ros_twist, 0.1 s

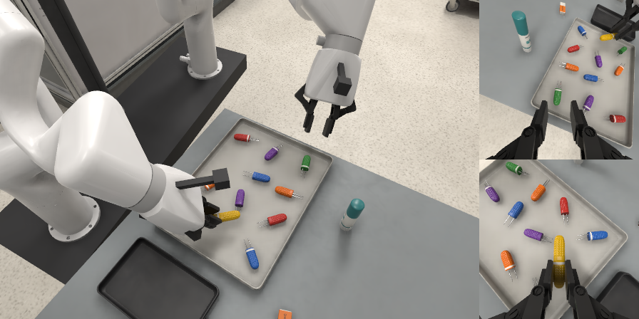R 424 -240 923, 40 33 -86, 62 -79 -2, 17. L 545 44 953, 6 -68 -74, -94 -28 18, 34. Camera 613 -440 1465, -29 51 -81, 89 45 -3

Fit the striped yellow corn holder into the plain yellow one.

right_twist: {linear: {x: -0.012, y: -0.019, z: -0.080}, angular: {x: -0.17, y: -0.11, z: 0.01}}
right_gripper: {position: 0.000}
left_twist: {linear: {x: -0.005, y: -0.021, z: -0.061}, angular: {x: 0.37, y: -0.28, z: -0.32}}
left_gripper: {position: 0.034}
